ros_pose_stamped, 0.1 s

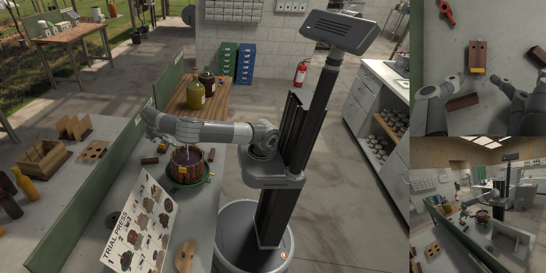R 619 -278 868, -6 -34 -94, -98 18 0, 55, tips 0 -40 175, 30 125 157, 0 38 178, -30 125 157. Base. Camera 370 878 1790, -2 -79 -61, -100 2 1
pose: {position: {x: 0.6194, y: -0.2779, z: 0.8680}, orientation: {x: 0.630, y: -0.756, z: 0.112, w: 0.135}}
gripper: {position: 0.0545}
thumb: {thumb_x: 0.0000, thumb_y: -0.0400, thumb_z: 0.1754}
index: {index_x: 0.0303, index_y: 0.1246, index_z: 0.1569}
middle: {middle_x: 0.0000, middle_y: 0.0379, middle_z: 0.1780}
ring: {ring_x: -0.0303, ring_y: 0.1246, ring_z: 0.1567}
base: {forward: 0.0000, left: 0.0000, turn_left: 0.000}

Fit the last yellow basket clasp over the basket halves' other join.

pose: {position: {x: 0.6196, y: -0.2794, z: 0.8645}, orientation: {x: 0.632, y: -0.755, z: 0.113, w: 0.135}}
gripper: {position: 0.0552}
thumb: {thumb_x: 0.0000, thumb_y: -0.0401, thumb_z: 0.1754}
index: {index_x: 0.0303, index_y: 0.1239, index_z: 0.1574}
middle: {middle_x: 0.0000, middle_y: 0.0373, middle_z: 0.1776}
ring: {ring_x: -0.0303, ring_y: 0.1238, ring_z: 0.1576}
